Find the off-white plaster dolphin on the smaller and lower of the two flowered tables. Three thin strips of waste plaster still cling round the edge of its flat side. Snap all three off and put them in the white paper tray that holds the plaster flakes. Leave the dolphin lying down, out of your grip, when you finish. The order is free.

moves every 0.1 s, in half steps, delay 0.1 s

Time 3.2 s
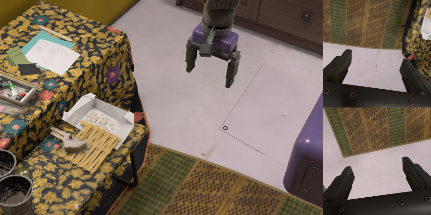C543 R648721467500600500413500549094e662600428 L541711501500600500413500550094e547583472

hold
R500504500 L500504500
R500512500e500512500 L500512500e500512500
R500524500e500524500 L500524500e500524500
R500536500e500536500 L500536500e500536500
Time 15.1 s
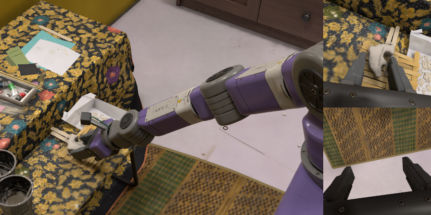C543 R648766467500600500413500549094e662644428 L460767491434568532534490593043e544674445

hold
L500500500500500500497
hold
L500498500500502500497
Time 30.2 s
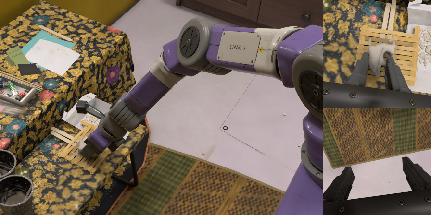C543 R648766467500600500413500549094e662644428 L468765488456586525552501586033e532653456

L477498475502488504500
L472504465505484505500
L467506462503482506500
L474506467503484506500
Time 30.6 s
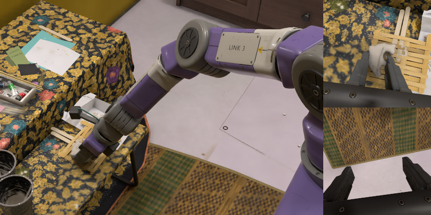C543 R648766467500600500413500549094e662644428 L463765482452585522543501590033e532654455

L481508474503490506500
L490508487
L498508496500498502500
L500506500
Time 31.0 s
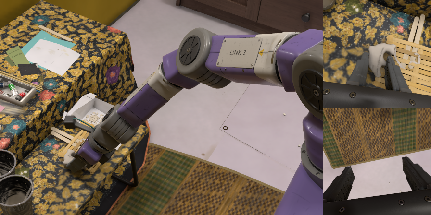C543 R648766467500600500413500549094e662644428 L459767478448583520537501593033e533658452

L502504502
L502504504502502502500
L505504509502504502500
L508502513502506502500
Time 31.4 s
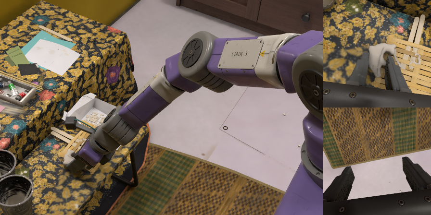C543 R648766467500600500413500549094e662644428 L460768478447582521538500593033e534659452

L507502511502506502500
L507502511502508502500
L507502511502508502500
L505502505
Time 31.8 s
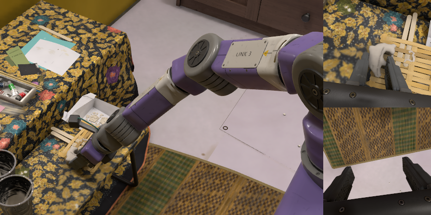C543 R648766467500600500413500549094e662644428 L461768481447581525542499591033e536661453

hold
hold
L502502502500500498510
L502502502500500498503
L500504502506500499500
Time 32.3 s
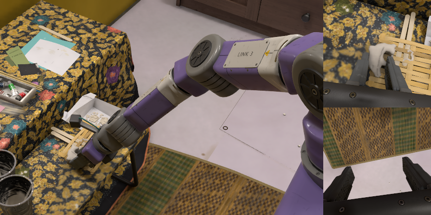C543 R648766467500600500413500549094e662644428 L461768481447581526543499591033e537662453

L500506502518500502500
L499502504519500504500
L501498510510502503500
L504496520504504501500
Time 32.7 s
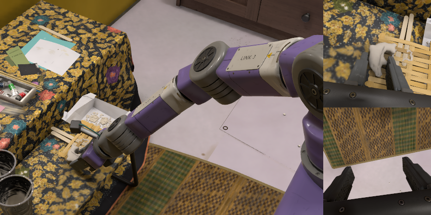C543 R648766467500600500413500549094e662644428 L461768482446577534543490590036e540666451

L509498525
L512496531500506500500
L514496535500508500500
L517496536500506502500
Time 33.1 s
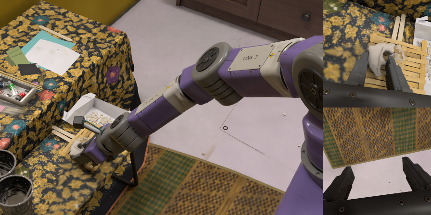C543 R648766467500600500413500549094e662644428 L463768487447576536545490589036e541666451

L517496536500504502500
L513496527
L505498511
L502500502
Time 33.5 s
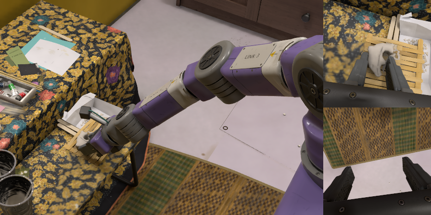C543 R648766467500600500413500549094e662644428 L466767494447576538548490587036e542665452

hold
L500500500
L500500500500502500464
hold
hold
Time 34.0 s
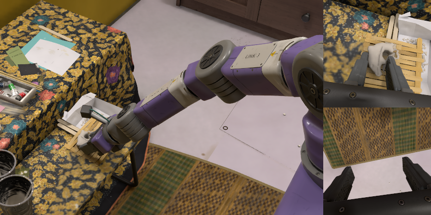C543 R648766467500600500413500549094e662644428 L466767494447576538549490587036e542665453

hold
hold
hold
L500498498
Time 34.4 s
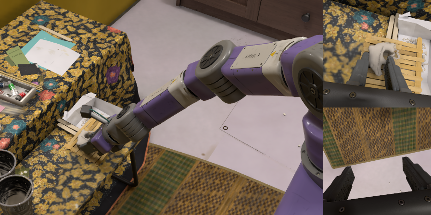C543 R648766467500600500413500549094e662644428 L466767494448576539549490587033e542665453

L500496498
L499496492498502502500
L500498486495504509500
L501500478494506513500
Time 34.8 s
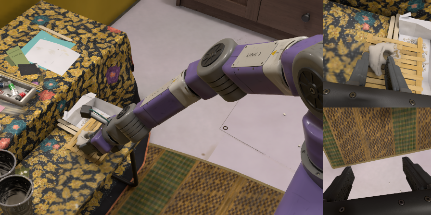C543 R648766467500600500413500549094e662644428 L466766492446575538551493586033e544666453

L503502477493508511500
L502502484495506509500
L499500492
hold
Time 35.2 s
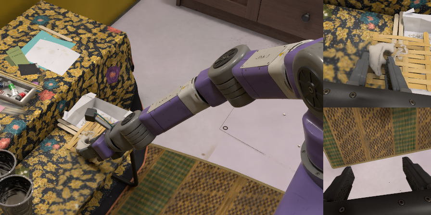C543 R648766467500600500413500549094e662644428 L467767489443573538554499584033e549668453

hold
hold
L502500502498502500500
L504502501496506500500
L505502505
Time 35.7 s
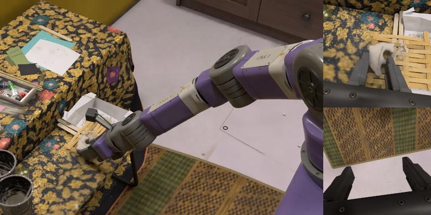C543 R648766467500600500413500549094e662644428 L467767489443573537555500584033e549669453

L507502507
L509500511
L512500513
L510498515
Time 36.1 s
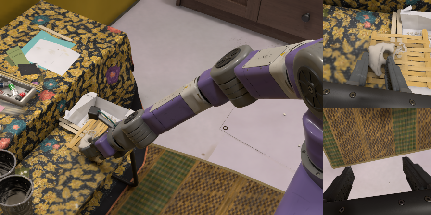C543 R648766467500600500413500549094e662644428 L468767491444574538556501583033e550668453

L512498517
L512498519
L512498517
L507498511
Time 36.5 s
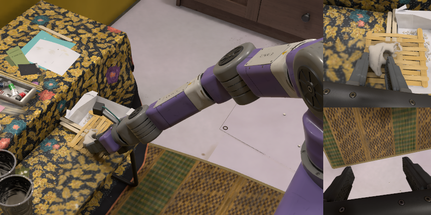C543 R648766467500600500413500549094e662644428 L471766494444574538556500583033e551668454

hold
hold
hold
L502500502
L503500506
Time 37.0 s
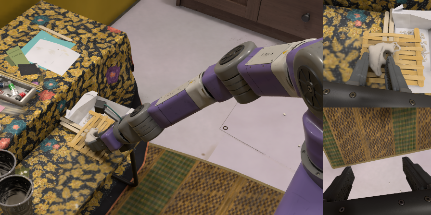C543 R648766467500600500413500549094e662644428 L472766495444574538556500583033e552667455

L505498507
L505498507
hold
hold
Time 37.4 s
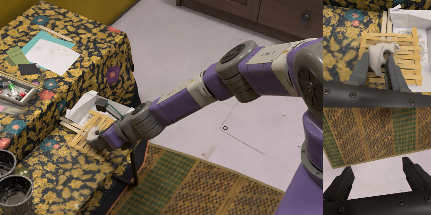C543 R648766467500600500413500549094e662644428 L472766497444574538556501583033e552667455

hold
L503500506
L507498511
L510498515
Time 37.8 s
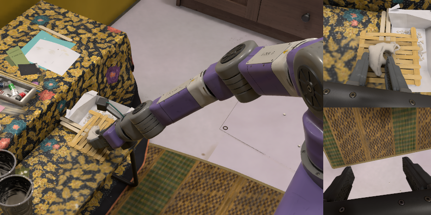C543 R648766467500600500413500549094e662644428 L473766497444574538556501583033e552667455

L512496519
L513496521
L515496522
L515498520
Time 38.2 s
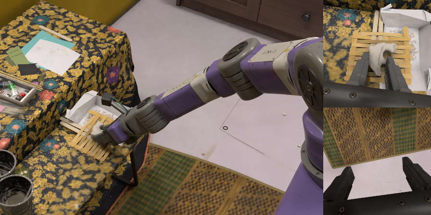C543 R648766467500600500413500549094e662644428 L475765501444574538556501583033e553666456

L513496523
L513496523
L515496522
L513496521
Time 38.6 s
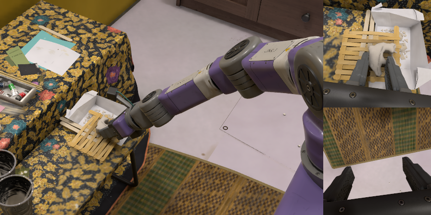C543 R648766467500600500413500549094e662644428 L478764506444574538556501583033e554666457

L513496521
L510496519
L510498515
L505498509
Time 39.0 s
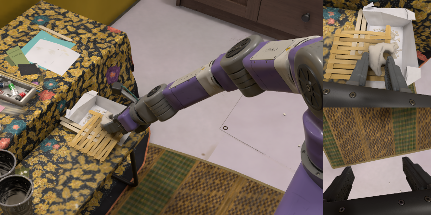C543 R648766467500600500413500549094e662644428 L481764510444574538556501583033e555665458

hold
hold
hold
L498496498
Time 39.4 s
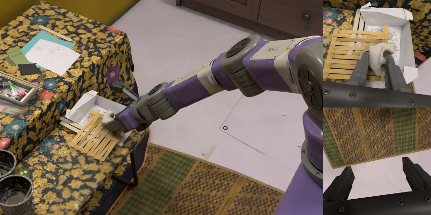C543 R648766467500600500413500549094e662644428 L481764511444574538556501583033e555665458

L498492496
L491492489
L482498482
L475504481
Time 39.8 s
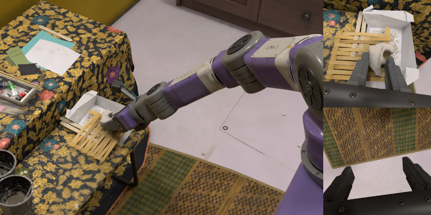C543 R648766467500600500413500549094e662644428 L480762509444574538556501583033e555664459

L474506483
L480508486
L489506491
hold
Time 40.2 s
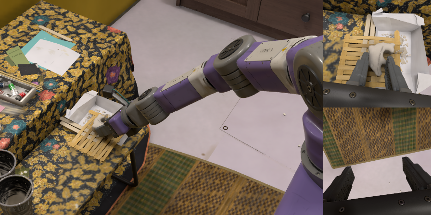C543 R648766467500600500413500549094e662644428 L475764506444574538556501583033e551665457

hold
L502502504
L505502507
L508500513
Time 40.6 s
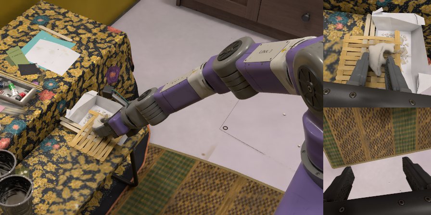C543 R648766467500600500413500549094e662644428 L476764507444574538556501583033e551666456

L510498519
L513498521
L513496523
L513496521
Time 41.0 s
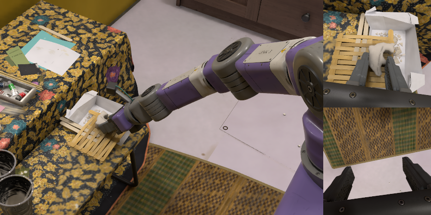C543 R648766467500600500413500549094e662644428 L478764510444574538556501583033e550666456

L512496519
L507498511
hold
hold
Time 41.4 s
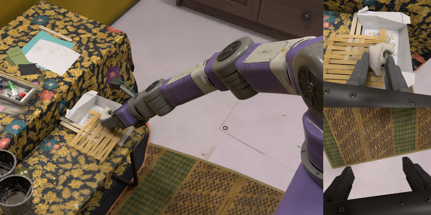C543 R648766467500600500413500549094e662644428 L480763514444574538556501583033e550666456

hold
L498498496
L495494491502500500500
L485496476504500498500
L475500461504498498500
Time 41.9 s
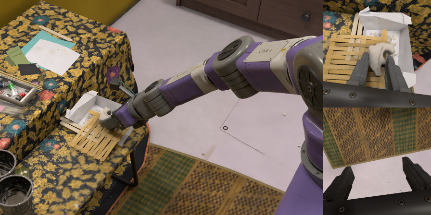C543 R648766467500600500413500549094e662644428 L479763513444574538556500583033e551665457

L466508450506498497500
L463510448506498499500
L468514454504498500500
L478512466504498500500
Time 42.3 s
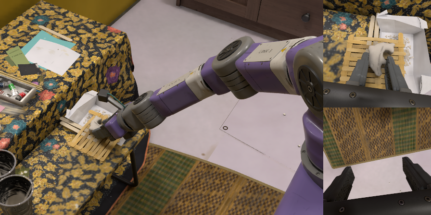C543 R648766467500600500413500549094e662644428 L473764503445573540555496583033e550666456

L490508483
hold
hold
L500500500
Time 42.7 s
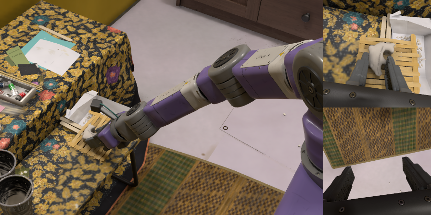C543 R648766467500600500413500549094e662644428 L470766498445573541554494584033e549668453

hold
L500502500502502498500
L500504500503502496500
L500504500
L500504498
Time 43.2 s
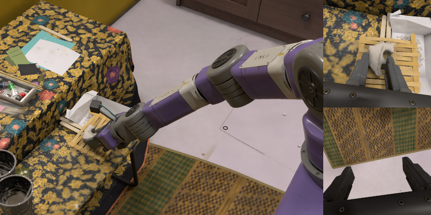C543 R648766467500600500413500549094e662644428 L470766498446573542555493583033e548668453

L497504494
L495504489
L492504483498500500500
L490502481496502502500
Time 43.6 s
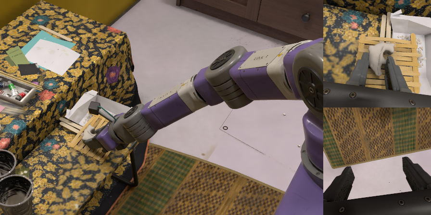C543 R648766467500600500413500549094e662644428 L469766498447573543555492583033e547669452

L489502479
L490502481
L492502485498500500500
L493502489
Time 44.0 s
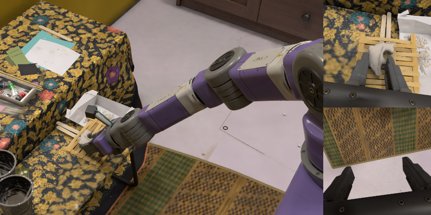C543 R648766467500600500413500549094e662644428 L467767494446573542556493583033e547669452

L495502493
hold
hold
L500502498498500500517
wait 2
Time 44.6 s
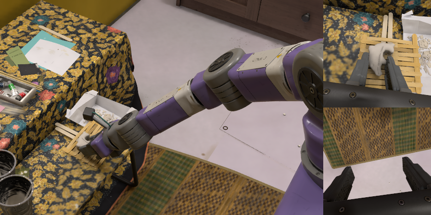C543 R648766467500600500413500549094e662644428 L466767492446573542556494583033e546669451

hold
hold
hold
L504492500
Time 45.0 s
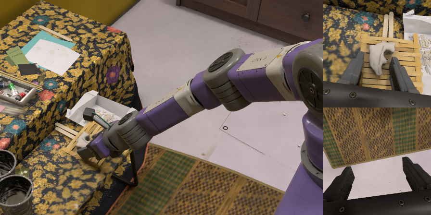C543 R648766467500600500413500549094e662644428 L466767492446573541556495583050e546669451

L509482495
L519466488500500502540e537468542
L530448478500500502540e551456552
L539432471500500500540e563448555
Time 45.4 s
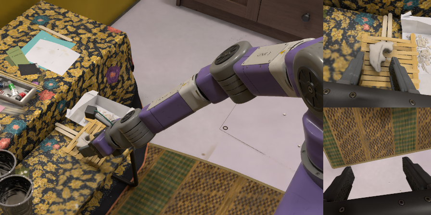C543 R648766467500600500413500549094e662644428 L468763490446573541556495583050e551666456

L544420466500500500540
L542424469500500498540
L533436476500500500540
L520458483500498500540
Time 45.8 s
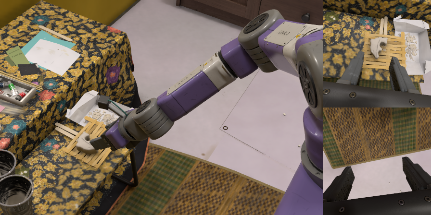C543 R648766467500600500413500549094e662644428 L477748484446573542556495582050e564654467

L509482493500500500536
L502496498
hold
hold
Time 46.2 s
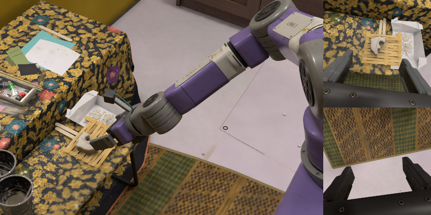C543 R648766467500600500413500549094e662644428 L480742482446573542556495583090e568651469

hold
hold
hold
hold
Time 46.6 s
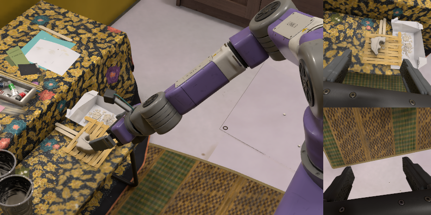C543 R648766467500600500413500549094e662644428 L480742482446573542556495583094e568651469

hold
hold
hold
hold
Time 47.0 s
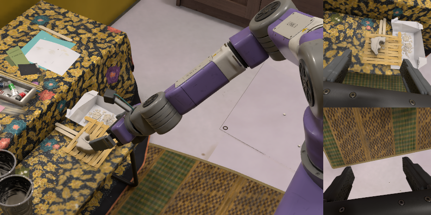C543 R648766467500600500413500549094e662644428 L480742482446573542556495583094e568651469

done
